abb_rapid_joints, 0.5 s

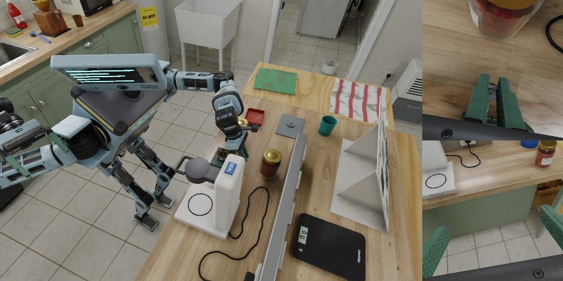R joints 135 121 -13 137 127 -99 -153, 182 -412 280, 84 -9 -54, -2 -99 13, 110. L joints 130 17 -83 83 -109 91 71, 637 63 59, 44 4 -90, 10 -99 1, 11. Torso joints 323. Base. Camera 829 -572 847, -33 60 -73, 87 49 0
T_ROB_R: MoveAbsJ [134.9,121.2,-12.9,136.6,126.9,-99.0,-153.4], vmax, fine, tool0;
T_ROB_R: g_MoveTo 110.0;
T_ROB_L: MoveAbsJ [129.9,17.2,-82.9,83.5,-108.8,91.4,70.6], vmax, fine, tool0;
T_ROB_L: g_MoveTo 10.9;
Set_torso [322.6];
Set_base [0.0,0.0,0.0];

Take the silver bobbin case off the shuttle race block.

T_ROB_R: MoveAbsJ [134.9,121.2,-12.9,136.6,126.9,-99.0,-153.3], vmax, fine, tool0;
T_ROB_L: MoveAbsJ [128.3,17.9,-85.2,85.2,-110.1,88.8,72.3], vmax, fine, tool0;
T_ROB_L: g_MoveTo 23.9;
Set_base [0.0,0.1,0.0];
